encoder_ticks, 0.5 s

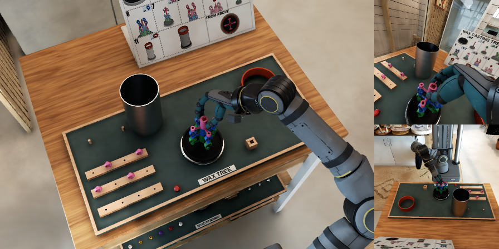R joints -98 -63 -63 94 -47 68 27, 494 -9 166, -9 47 -88, 99 14 -2, 21, tips 13 22 105, 21 55 106, 6 56 106. Torso joints 425. Base. Camera 103 209 968, 43 -19 -88, -41 -91 -1
932,1335,1331,3121,1515,2822,2355,21,13,22,105,21,55,106,6,56,106,425,0,0,2048

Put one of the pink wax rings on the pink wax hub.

910,1351,1339,3057,1531,2865,2325,23,13,22,105,20,57,106,6,57,106,425,0,0,2048
